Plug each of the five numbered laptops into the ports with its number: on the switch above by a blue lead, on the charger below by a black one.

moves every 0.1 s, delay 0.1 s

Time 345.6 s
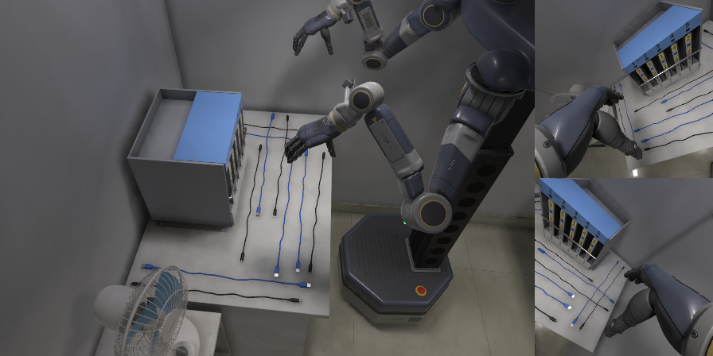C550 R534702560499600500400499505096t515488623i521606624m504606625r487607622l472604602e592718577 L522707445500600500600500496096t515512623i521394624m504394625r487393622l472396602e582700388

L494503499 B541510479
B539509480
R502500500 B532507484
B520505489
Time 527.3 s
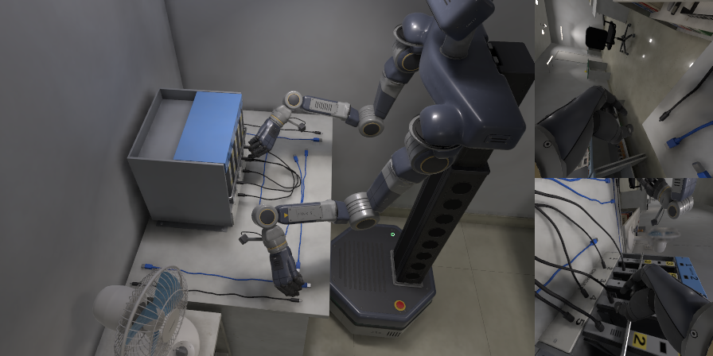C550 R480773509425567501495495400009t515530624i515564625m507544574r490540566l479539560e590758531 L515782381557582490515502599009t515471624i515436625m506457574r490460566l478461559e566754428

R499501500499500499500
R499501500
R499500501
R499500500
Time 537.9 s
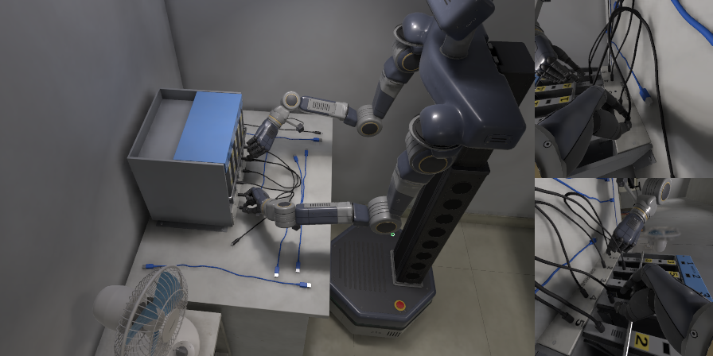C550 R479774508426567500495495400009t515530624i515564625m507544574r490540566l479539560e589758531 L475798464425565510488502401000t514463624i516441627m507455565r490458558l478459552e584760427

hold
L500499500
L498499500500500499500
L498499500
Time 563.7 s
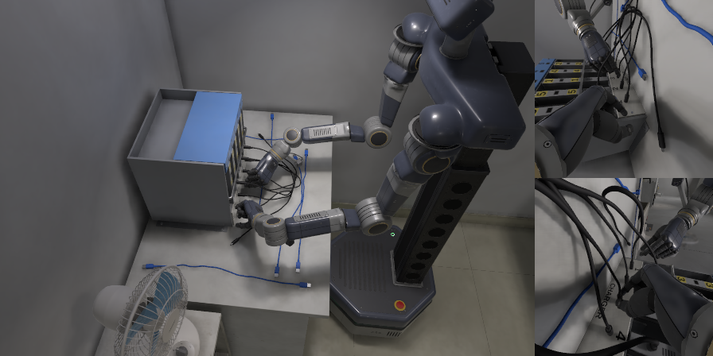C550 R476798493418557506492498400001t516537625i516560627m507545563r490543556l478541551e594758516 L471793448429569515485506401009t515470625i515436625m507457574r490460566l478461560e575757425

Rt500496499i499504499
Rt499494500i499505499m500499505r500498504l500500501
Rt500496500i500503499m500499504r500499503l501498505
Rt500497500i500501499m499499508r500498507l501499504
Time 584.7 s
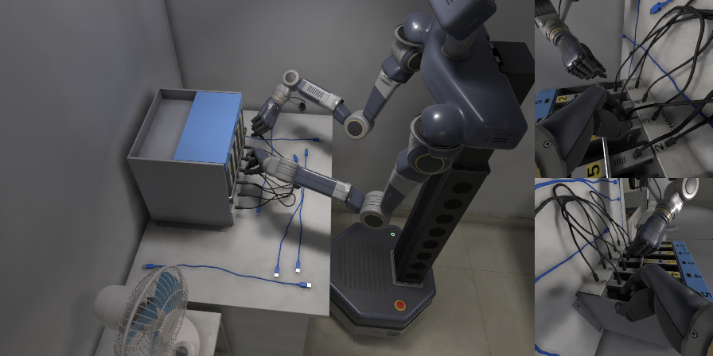C550 R482774537428569500495495400009t515530624i515564625m506544574r490541566l479539559e577753521 L477780494425565510488502401000t517463625i516445625m506456567r490459560l479460554e578758431

hold
hold
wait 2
R506500508500508497500 L497499499
R511499516500515495500 L502500500t498493498i500505499
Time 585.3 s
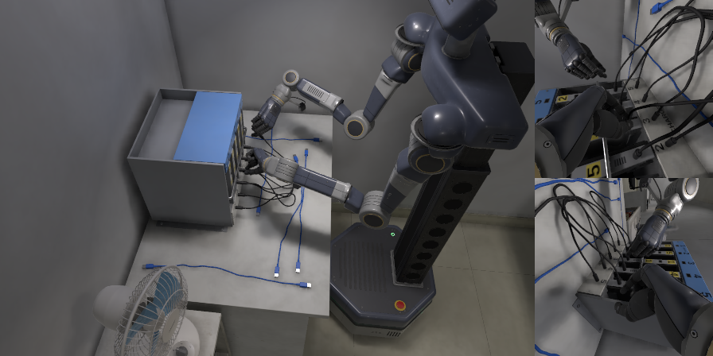C550 R482774537428569500495495400009t515530624i515564625m506544574r490541566l479539559e577753521 L477780494425565510488502401000t518463625i516445625m506456569r490459561l478460555e578758431

R512498518500517494500 L503500500t500498499i500502499
R510498517500518494500 Lt501501500i500499500
R508500517499518495500 L504495500t501502500i500498500
R506501517499518496500 L509489499t501503500i500497500
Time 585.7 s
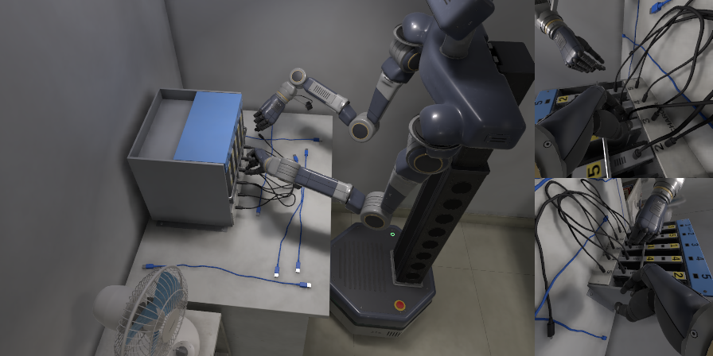C550 R487774546438576519466496406009t515530624i515564625m506544574r490541566l479539559e584756520 L477780494424564510489502401000t517464625i516444625m506456569r490459561l478460555e580759431

R504503517499518496500e506501495 L518485498t500505500i499495500
R503504517499518497500e504500495 L522484494500501500500t499506500i499494500m500500502r500500502l500500502
R501507517499518497500 L508486478500502499500t498504500r500501503
R500509517499518497500 L490490461501502499500m500500502r500502503l500500503
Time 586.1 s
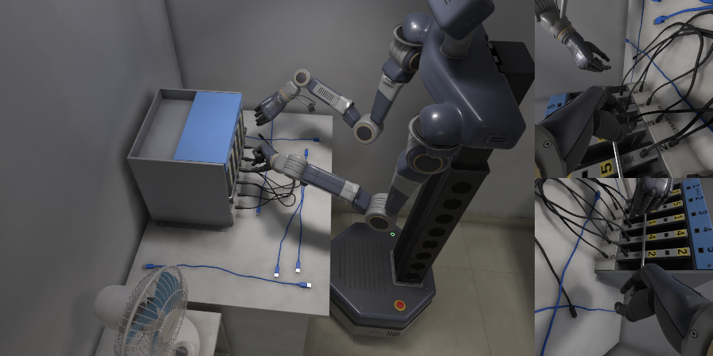C550 R489776554448579532444497417009t515530624i515564625m506544574r490541566l479539559e586756518 L484774493424564511488502401006t517469625i516440625m506456569r490459561l478460555e584759429

R499510516499516498500 L484494453501502499500i500498500m500500502r500501503
R499509514500514499500 L486498450500502498500m500500502
R499507512500511499500 L490500449500501498500m500500502l500500501
R500505508500507499500 L492502449501501498500m500500502r500500501
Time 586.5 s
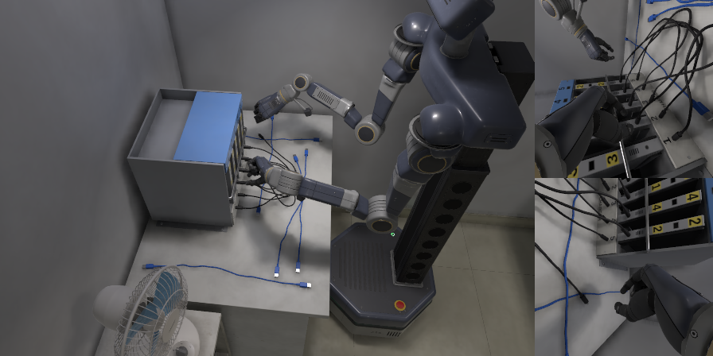C550 R489780561460581542425498434009t515530624i515564625m506544574r490541566l479539559e588756518 L479772473426566513485503401009t516470625i516437625m507456572r490460565l478460558e582759428

R501502504500504500500 L490504451l501501501e486497498
L487505453500500499500
L482506457500500498500
L477507461500500498500
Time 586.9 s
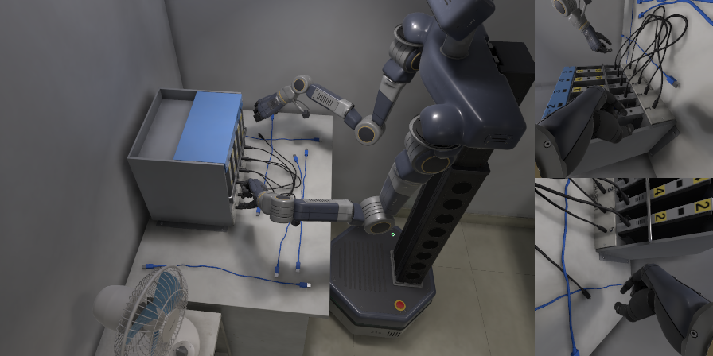C550 R489782564464582545420498440009t515530624i515564625m506544574r490541566l479539559e587756517 L474774452427567515484504401009t516471625i516436625m507456574r490460566l479461559e576758426

L475507470
L476506478500500499500
L480504486
L485503492500500499500
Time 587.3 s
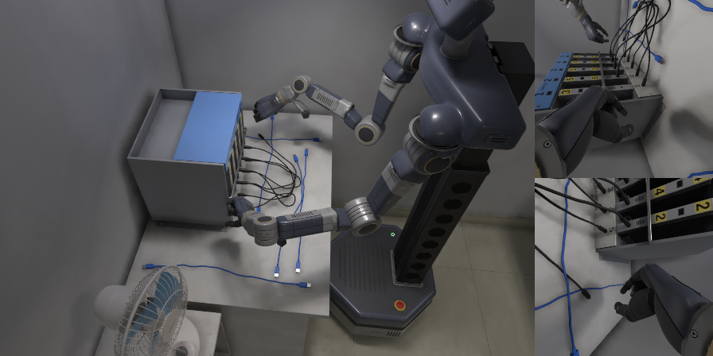C550 R489782564464582545420498439009t515530624i515564625m506544574r490541566l479539559e588756517 L463777437429568516483505402009t516471625i516436625m507456574r490460566l479461559e564753422

L493502497
hold
hold
hold
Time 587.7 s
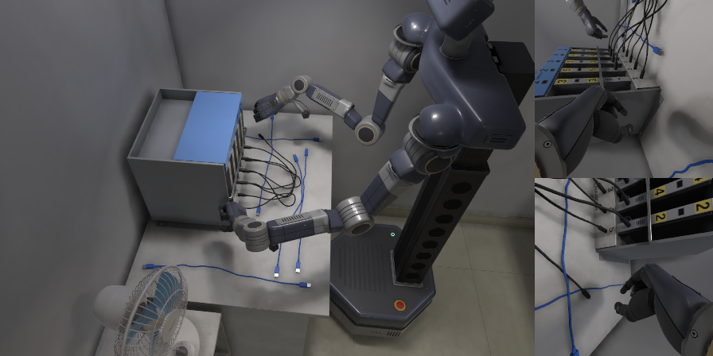C550 R489782564464582545420498439009t515530624i515564625m506544574r490541566l479539559e588756517 L458778435430569516483506402009t516471625i516436625m507456574r490460566l479461559e559751421

hold
hold
hold
R501513499505501504500
R501527497510502507500
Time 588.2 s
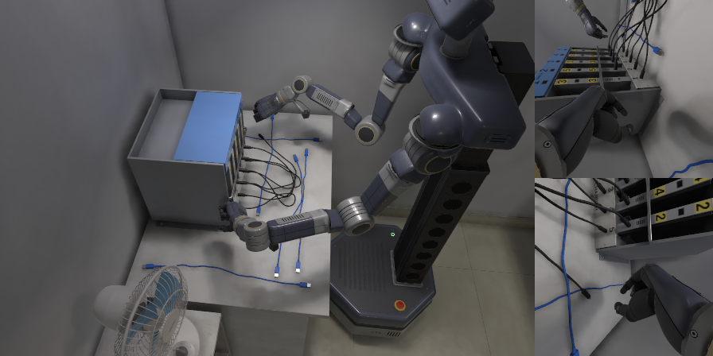C550 R488782564463581546420498440009t515530624i515564625m506544574r490541566l479539559e588756517 L458778435430569516483506402009t516471625i516436625m507456574r490460566l479461559e560751421

R503532497512503508500
R503531498512503509500
R502531498511503509500
R501530498510502508500
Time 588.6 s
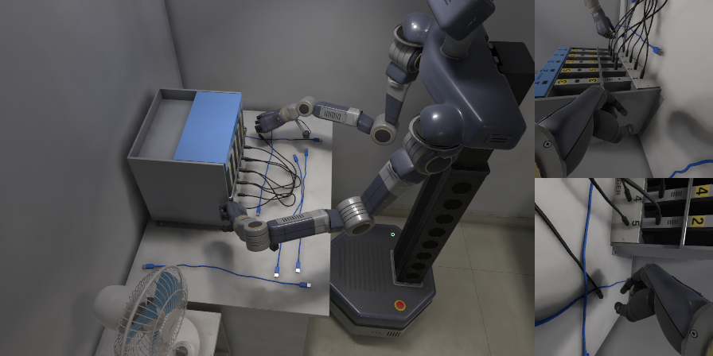C550 R489796563457567561418499443009t515530624i515564625m506544574r490541566l479539559e602760521 L459778435430569516483506402009t516471625i516436625m507456574r490460566l479461559e560751421

R501525499506501505500
R502518500503501502500
R502509500
R503502500
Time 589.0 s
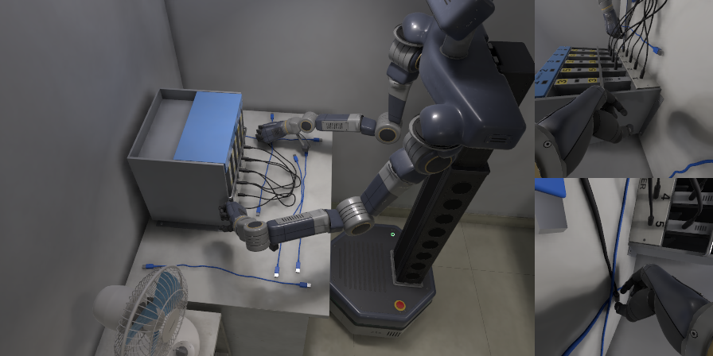C550 R489806563454559567417499444009t515530624i515564625m506544574r490541566l479539559e606760524 L458778435430569516483506402009t516471625i516436625m507456574r490460566l479461559e560751421

R505499502
R507499504
R508499505
R509500505
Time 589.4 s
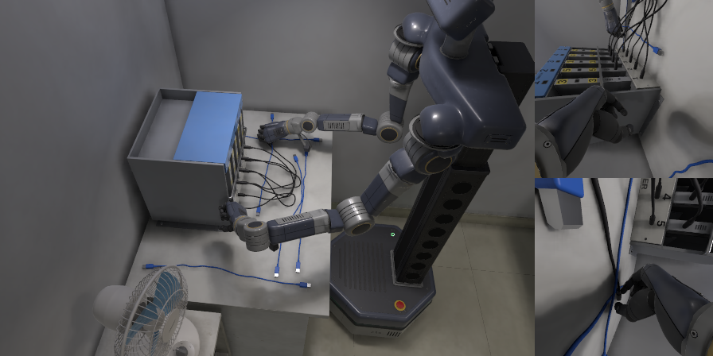C550 R491806564454559567417499444009t515530624i515564625m506544574r490541566l479539559e608760525 L458778435430569516483506402009t516471625i516436625m507456574r490460566l479461559e560751421

R506504503
R502507501
hold
R501502500
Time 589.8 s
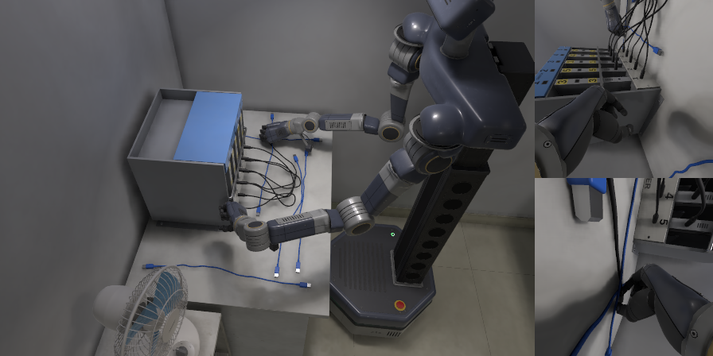C550 R493808566454558567417498444009t514530624i515563625m506544574r490541566l479539559e610760526 L459778435430569516483506402009t516471625i516436625m507456574r490460566l479461559e560751421

Rt501504500i500496500
Rt501505500
Ri500495500
Rt501505500i501494500
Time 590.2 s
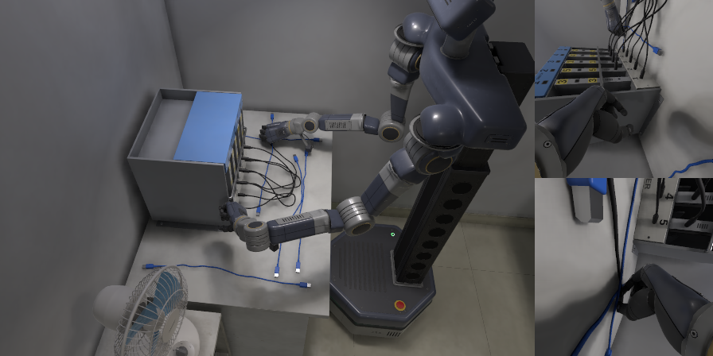C550 R492808565454558567417498444004t514533624i515562626m506544574r490541566l479539559e609760526 L459778435430569516483506402009t516471625i516436625m507456574r490460566l479461559e559751421

Rt501505500i501493500
Ri501492499
Rt501502499i501494498
Rt501506498i502491497m500500499r500500499l500501499
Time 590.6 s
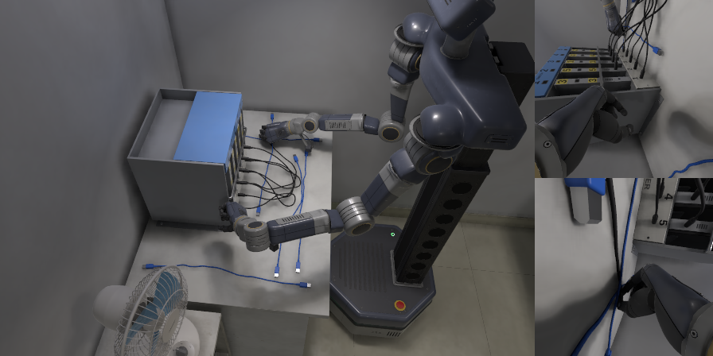C550 R492808565454558567417498444001t514536625i515560627m506544574r490541566l479539559e609760526 L459778435430569516483506402009t516471625i516436625m507456574r490460566l479461559e559751421

Rt501510496i502487495m500500497r500500497l501500497
Rt502512496i503486495l501501497
Ri502486495m500500497r500500497
R503502501m500500497r500500497l501501498
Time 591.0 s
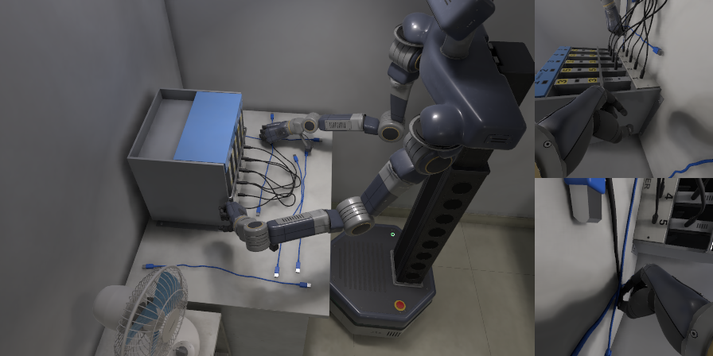C550 R492808565454558567417498444000t515537624i516559626m506544572r490540563l479539557e609760526 L458778435430569516483506402009t516471625i516436625m507456574r490460566l479461559e559751421

R503501501m500500497l500500498
R502498501m500500497r500500497l500500498
R502494500
R501487500t501509497i502488496m500500497r500501497l500501498
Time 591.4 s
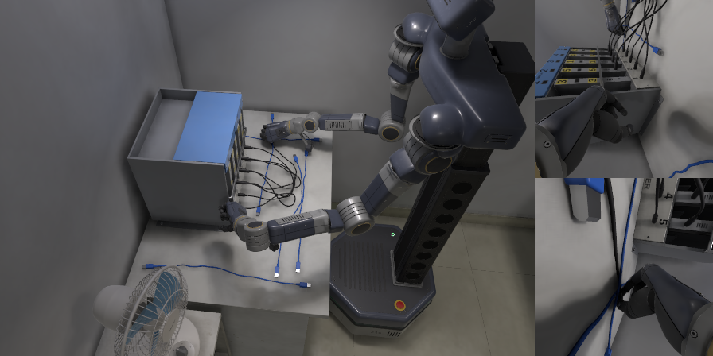C550 R493807566454559567417498444000t515537624i516558626m506544568r490540560l479540554e610760526 L458778435430569516483506402009t516471625i516436625m507456574r490460566l479461559e560751421

R501484500t500506499i501492498m500500497l500501498
R501489500t500505499i501493498
R501496500i501494498l500501500
Rt501507498m500500501r499501501l500500501
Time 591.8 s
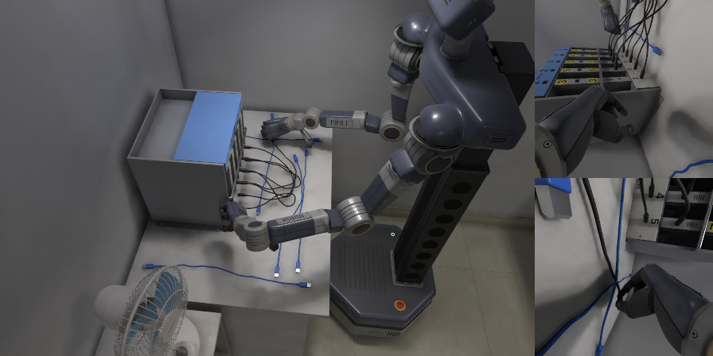C550 R493803566454559567417499444001t515535625i516557626m507545565r490541558l478541552e611760527 L459778435430569516483506402009t516471625i516436625m507456574r490460566l479461559e560751421

hold
R501498499500499500500
R504490493501496501500
R506481485502493502500 L501499500500499500500
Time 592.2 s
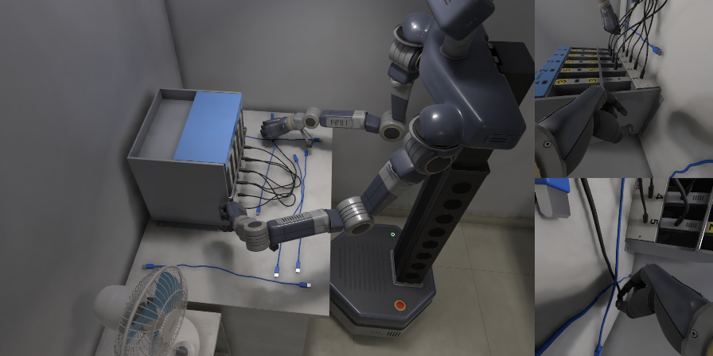C550 R493802565453558566418499443001t515535625i516558626m507545566r490542559l478541553e611760527 L458778435430569516483506402009t516471625i516436625m507456574r490460566l479461559e560751421

R509473476503490503500
R510467469504488503500 L501499500
R509466465504489503500l501500501
R507467463503490503500t501508497i501492498l501500500 L500500499
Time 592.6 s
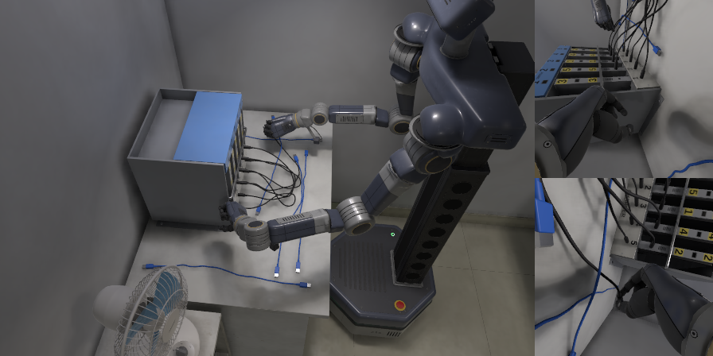C550 R496789553441553561428499431001t515535625i516558626m507545566r490542559l478541553e620760535 L459778435429569515484506401009t516471625i516436625m507456574r490460566l479461559e560751421

R504470460502491503500t501510497i501491498m500500499r500500499
R502474458502492503500t501508498i501492498m500500498r500500498l500500499 L500499499500499500500
R500478456501492502500t501506498i501494498m500500499r500500499 L500499499
R498481454501492502500m500500501
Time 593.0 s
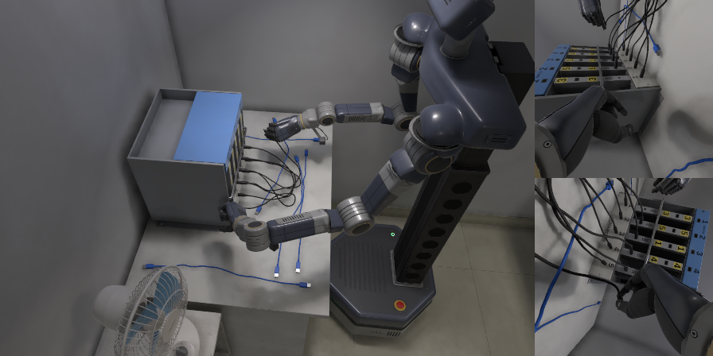C550 R497776535431548554438499422001t515535625i516558626m507545565r490542558l478541553e623759539 L458778435429569515485506401009t516471625i516436625m507456574r490460566l479461559e560751421

R496485453501493501500r500500501l501500501 L501500499
R494488452500493500500t501507498 L500500499
R493492452499492499500 L500500499500499500500
R493495452499491499500
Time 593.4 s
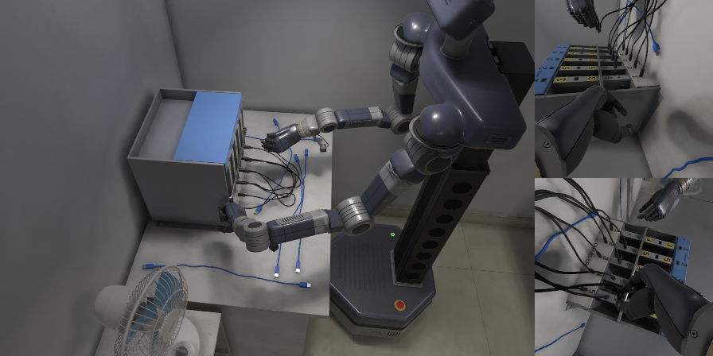C550 R494770513425547546447499415001t515535624i516558626m507545566r490542559l479541553e618760536 L458779434429569515485506401009t516471625i516436625m507456574r490460566l479461559e559751421

R493497452499490499500 L501499500
R493499452499490498500
R492501452498489497500 L500499499
R491503452498488497500e480498476 L500500499500499500500
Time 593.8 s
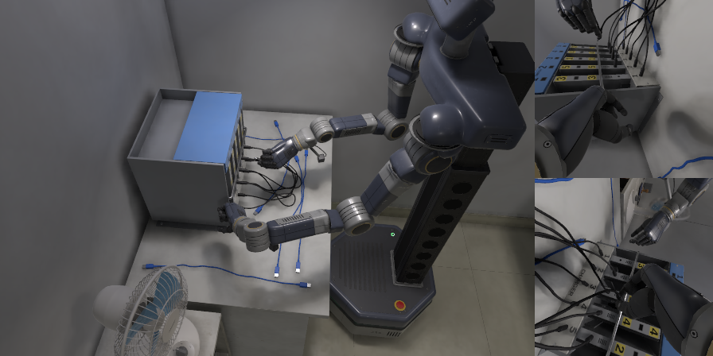C550 R490770491420550534460499408001t514535624i516557626m507545566r490542559l479541553e610761529 L458779434429569514486506401009t516471625i516436625m507456574r490460566l479461559e559751421

R490507454498487496500i501493498
R488511457498486495500t501503499r500500499 L501500500
R485515467499488495500t500498501i500500501m500499508r500498507l500498506
R483517476499490496500t500500501i500499501 L500499500
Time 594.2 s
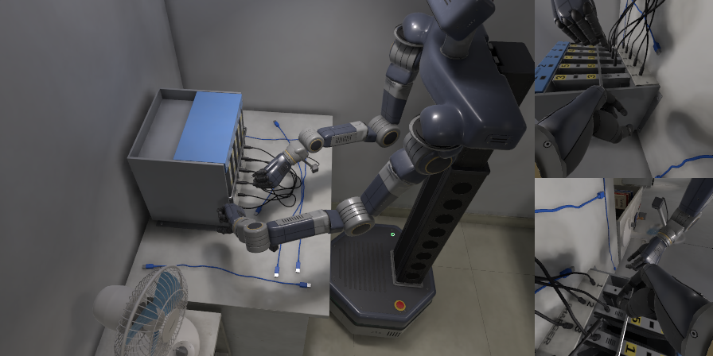C550 R484774471419556517479498402000t515540623i517552625m507544566r490542559l479541554e600759519 L457779434429569513487506401009t516471625i516436625m507456574r490460566l479461559e559751421

R486516485499493497500t500501501 L500499500
R490512493499496497500t500503501i500498500
R495506498499498498500t500504500
Rt500504499i501494499
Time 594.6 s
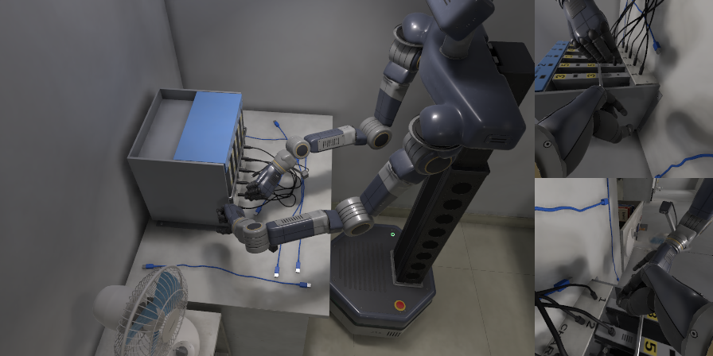C550 R478780464421560509488498401000t515540625i516553626m507544574r490540566l478539559e591757514 L457779433429569513487506401009t516471625i516436625m507456574r490460566l479461559e559750421

Rt501509497i502489497m500500498r500501498l501501498
Rt500505498i501494498m500500497r500500497
R501493501500499500500t500503499i500496499r500500498l501500498
R502481502500497499500t500497499i499503500m499500500r500499500l500499500
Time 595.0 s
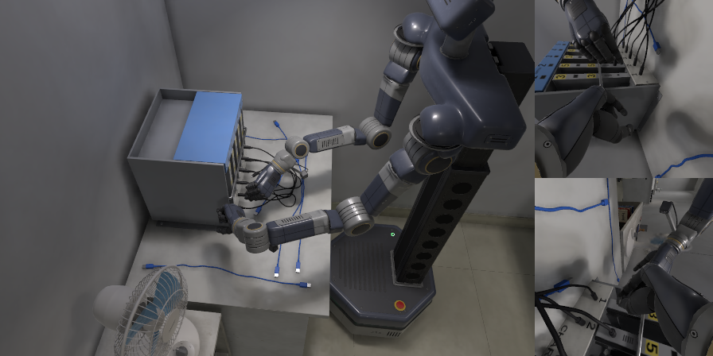C550 R478780464421560508488498401000t515541624i517552626m507544572r490540564l479540558e591756514 L457779433429569513487506401009t516471625i516436625m507456574r490460566l479461559e559750421

R505468501500496497500t500492500i499509500m500500502r500500502l500500502
R511459498500494496500t500490500i498512500m500500503l500500502
R514459488499494494500r500500502
R514466472499496492500r500500501
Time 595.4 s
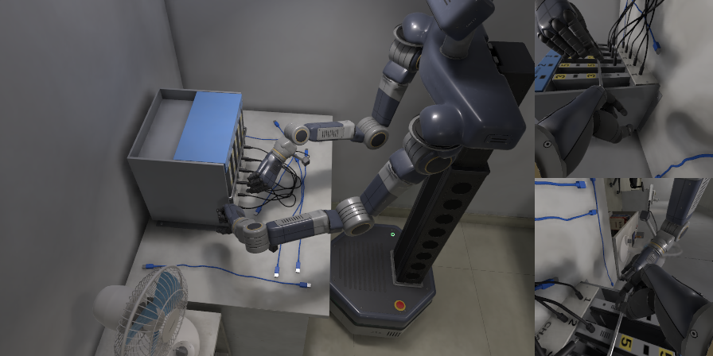C550 R481766463423564502496498400004t515532624i516560626m506544574r490540565l479539559e588756513 L457779433429569514487506401009t516471625i516436625m507456574r490460566l479461559e559750421

R515476472500499490500i500502500
R518484488500502488500
R520489511500503489500
R519493534499504492500e506504505
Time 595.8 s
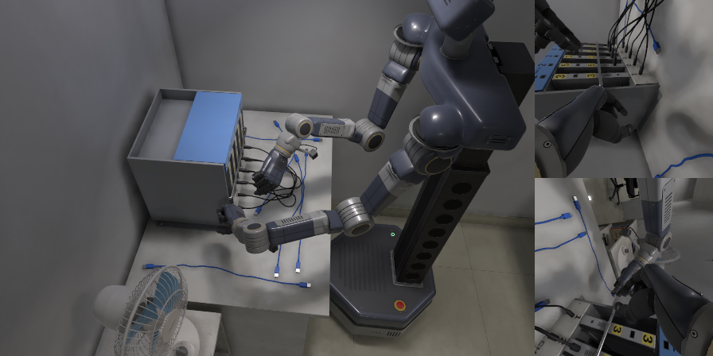C550 R488757455435576501496498400009t515530624i515563626m506544574r490540566l479539559e583752507 L457779433429569514487506401009t516471625i516436625m507456574r490460566l479461559e559750421

R516495547499504495500e510507511
R515496550500504497500e510508514
R515497550500504498500e510507515
R515497550500504498500
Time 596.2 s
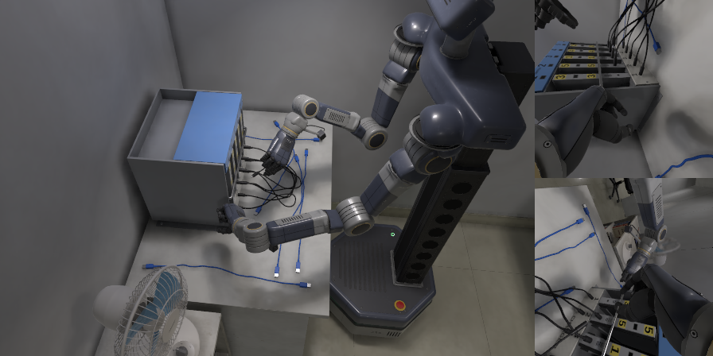C550 R497755477441580505489498401009t515530624i515563626m506544574r490540566l479539559e588756513 L457779434429569514487506401009t516471625i516436625m507456574r490460566l479461559e559750421

R515497551500504498500
R515497550500504499500
R515496550500504499500
R516496550501504499500
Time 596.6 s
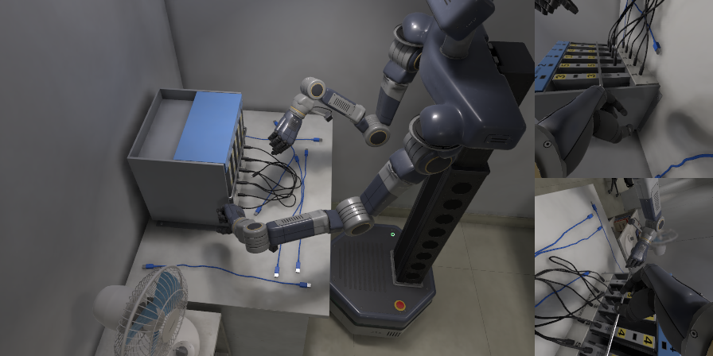C550 R502753496442581507484498401009t515530624i515563626m506544574r490540566l479539559e592758518 L457779433429569514487506401009t516471625i516436625m507456574r490460566l479461559e559750421

R516496549501504499500
R516497548500504499500
R516497548500504500500
R517496549500504500500e497500502
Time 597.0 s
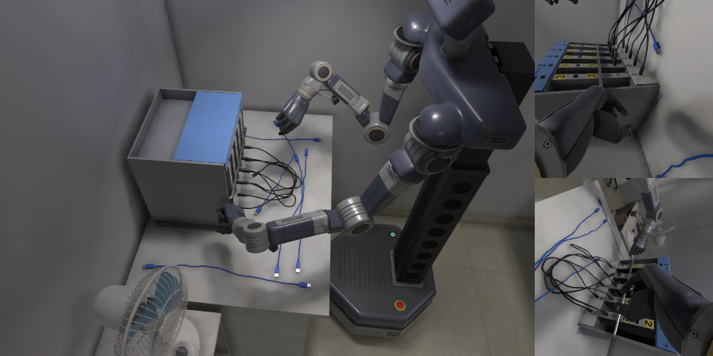C550 R509752518444582511478498403009t515530624i515563626m506544574r490540566l479539559e594759522 L457779433429569514487506401009t516471625i516436625m507456574r490460566l479461559e559750421

R517496546500504500500
R515497539501503500500
R512498532501503499500
R509498523
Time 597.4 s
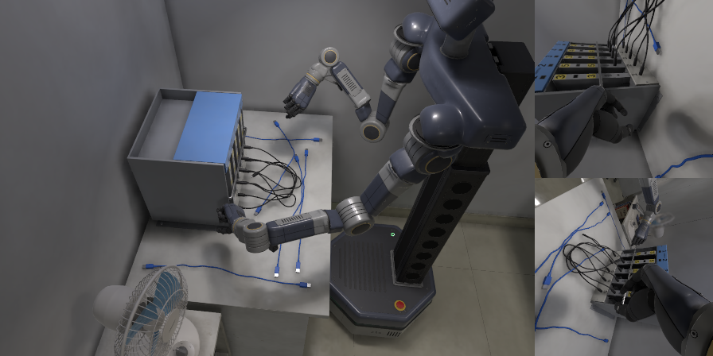C550 R517750539444582515472498404009t515530624i515563626m506544574r490540566l479539559e592758524 L457779434429569513487506401009t516471625i516436625m507456574r490460566l479461559e559750421

R506499514500501500500
R503499505500501500500
hold
R501500500
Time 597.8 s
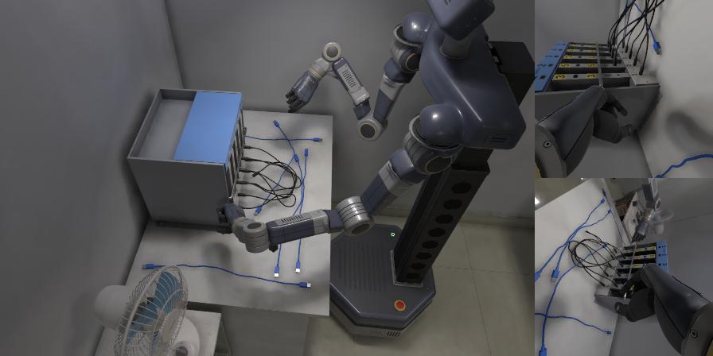C550 R518750543445582515471498404009t515530624i515563626m506544574r490540566l479539559e591758525 L457779434429569513487506401009t516471625i516436625m507456574r490460566l479461559e559750421

hold
hold
R501499500
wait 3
R500504504500503500500t500499500i499502500 L507493502501496500500
R498508510500507500500 L514487505503491500500
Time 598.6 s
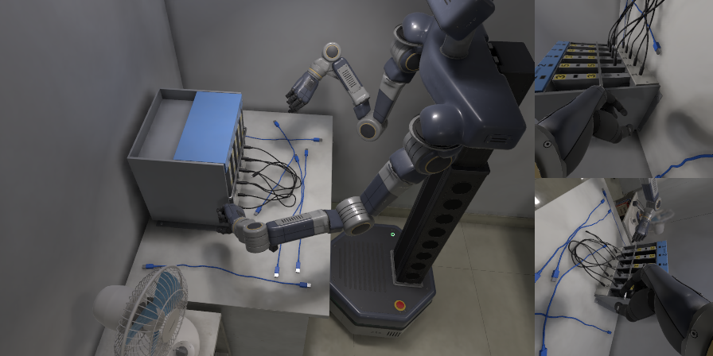C550 R518750543445582515471498404009t515530624i515563626m506544574r490540566l479539559e591758525 L457779434429569513487506401009t516471625i516436625m507456574r490460566l479461559e559750421

R498512515500510500500i500502500 L518482511504487500500
R497514517500512500500t500499500 L520478515505485501500
R496515518500513500500 L522478517506484501500
R495515518500513500500 L523479517506483501500
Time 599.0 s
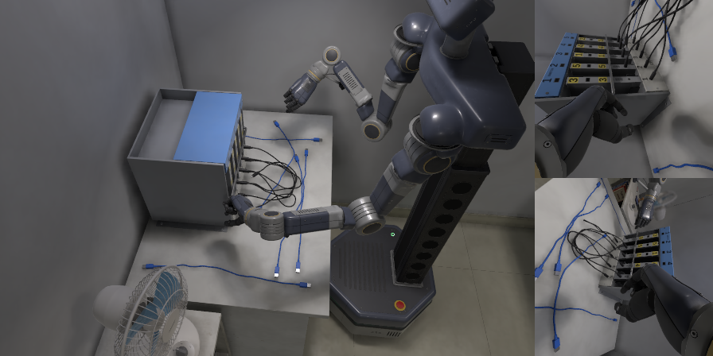C550 R517755549448582523458498409010t515529624i515565626m506544574r490540566l479539559e596759525 L464771437428569504505511401009t516471625i516436625m507456574r490460566l479461559e571756425

R495516519500513500500 L523480517506483501500
R495516519500513501500 L524482518506483501500
R494516520500513501500 L526484518506483502500
R493516520500513500500 L527486519506483502500
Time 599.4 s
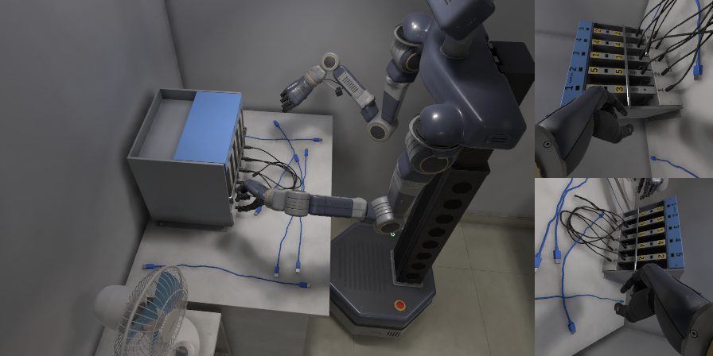C550 R514763558454582533440498420011t515528624i515565626m506544574r490540566l479539559e601760526 L474763445427568491530520407009t516471625i516436625m507456574r490460566l479461559e587760427

R492517522501514500500 L527491523506483502500
R491517524501515501500 L525497528506484504500
R491516522500514501500 L519503531505487505500
R492514520500512500500 L513508533503489505500
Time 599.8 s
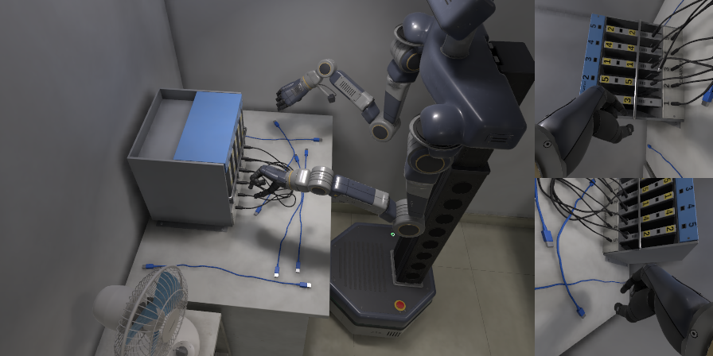C550 R510771568462582542424498435011t515528624i515565626m506544574r490540566l479539559e603760526 L486759454428567479552530420009t516471625i516436625m507456574r490460566l479461559e603760424

R492513520501511500500 L509512534502490505500
R492512519501510501500 L505515537502491506500
R493512519500509501500 L502517540501492506500
R494510517500508500500 L500516539500494507500
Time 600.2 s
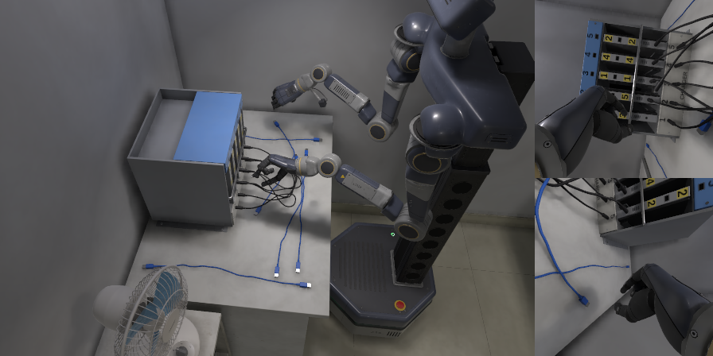C550 R507777578469582548414498449011t515528624i515565626m506544574r490540566l479539559e600760525 L490764470427562470560537429009t516471625i516436625m507456574r490460566l479461559e604760422

R495508514501506500500 L499515535500495506500
R497506510501505500500e492498497 L499511527500496505500
R498504507500504500500e493499497 L499507518500497504500
R499501502e496500499 L500504509
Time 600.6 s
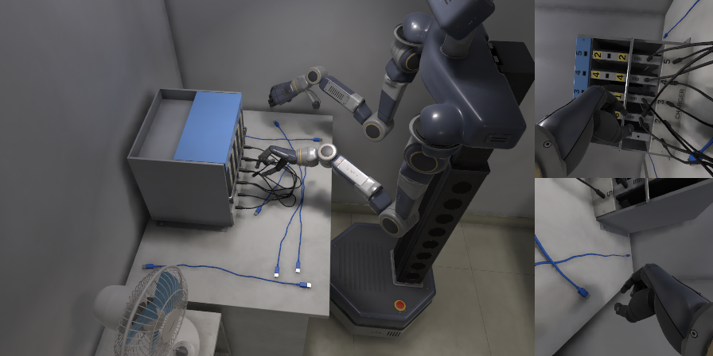C550 R504781585475582552409499458011t515528624i515565626m506544574r490540566l479539559e596759525 L490771486425555464562542434009t516471625i516436625m507456574r490460566l479461559e594760426

Re499500499
hold
hold
hold
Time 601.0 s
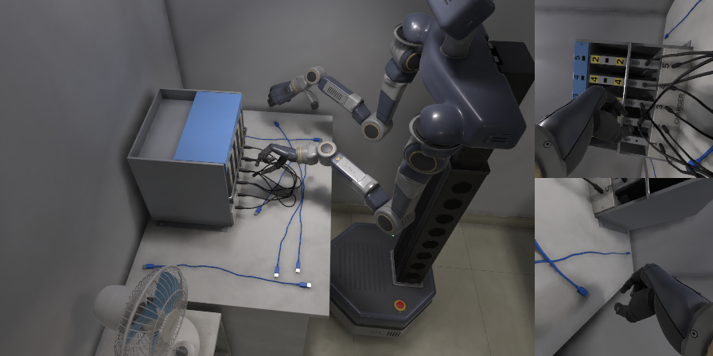C550 R504782585475582552409498459011t515528624i515565626m506544574r490540566l479539559e595759524 L489772488424554463562543435009t516471625i516436625m507456574r490460566l479461559e592760427

hold
hold
hold
L497506500
R501499500 L494512501
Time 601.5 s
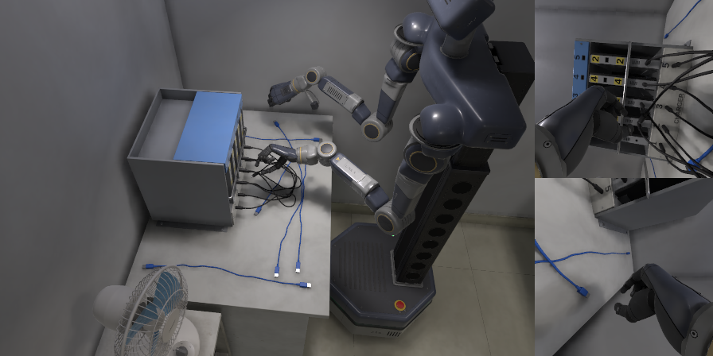C550 R504782585475582552409498459011t515528624i515565626m506544574r490540566l479539559e595759524 L489772488424554463562543435009t516471625i516436625m507456574r490460566l479461559e592760427

L493514502
L494513502
L496510501
L498507500
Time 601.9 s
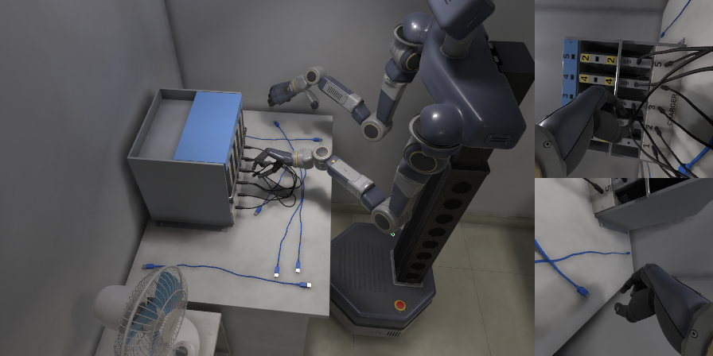C550 R504782586476582552409498459011t515528624i515565626m506544574r490540566l479539559e595759524 L486778489424554463562543435009t516471625i516436625m507456574r490460566l479461559e590760428

L499504500
L499503500
hold
hold
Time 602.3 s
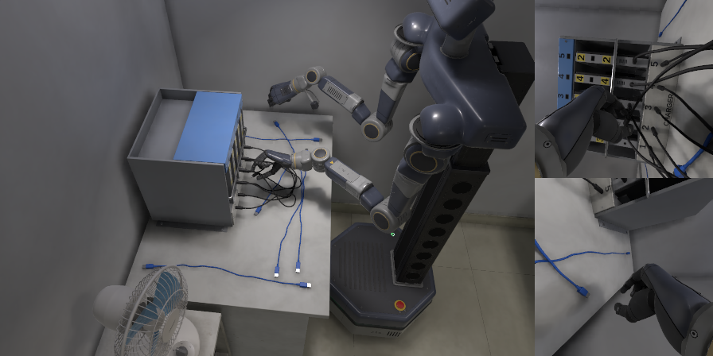C550 R504782586475582552409498459011t515528624i515565626m506544574r490540566l479539559e595759524 L485780489424554463562543435009t516471625i516436625m507456574r490460566l479461559e589760429

Lt499494499i500503500
Li500504500
Lt500494500i500504500
Lt500496500i500504500
Lt500496500i500504500
